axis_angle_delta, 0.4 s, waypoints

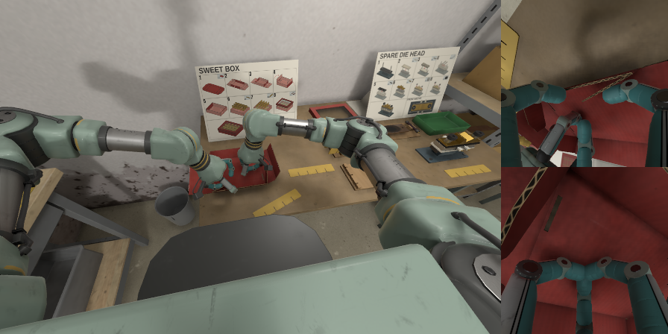R 487 -66 840, 1 16 -99, 0 99 16, 0, tips 0 -6 131, 5 3 132, -6 3 132. L 414 9 877, 0 -42 -91, -1 91 -42, 47, tips 0 32 132, 28 -16 133, -27 -16 132. Base. Head -10 53. Camera 96 -13 1393, 59 -10 -80, -17 -99 0

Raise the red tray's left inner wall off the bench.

right position: 0.0 -0.1 -1.1; rotation: -0.12 0.99 0.06 0.4; gripper: 1.9; thumb: 0.0 1.7 -1.3; index: -2.4 -1.4 -2.4; middle: 2.4 -1.4 -2.4
left position: 1.5 2.2 -0.1; rotation: -0.79 0.61 -0.06 0.1; gripper: 4.7; thumb: 0.0 0.0 0.0; index: 0.0 0.0 0.0; middle: 0.0 0.0 0.0
base: 0.0 0.0 0.0
